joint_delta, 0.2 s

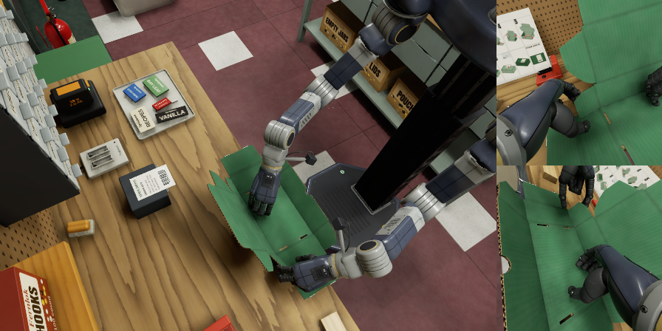R joints 10 35 -35 76 33 -70 -21, 562 -33 897, 1 0 -100, 71 71 0, 45, tips 15 17 124, 21 76 125, 4 77 125, -13 77 121, -27 79 110. L joints 2 26 9 80 27 -65 -6, 611 163 925, 13 -43 -89, -99 0 -14, 45, tips 15 -17 124, 23 -78 125, 6 -77 125, -10 -40 67, -22 -39 59. Torso joints 642. Base. Camera 859 267 1899, -27 -39 -88, -86 50 5

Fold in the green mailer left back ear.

R500494498491499509494499t500501500i500501500m500500500r500499501l500500500 L479481484562453476543500t500500500i500500500m500500500r500500500l500501499 T499 B500500500
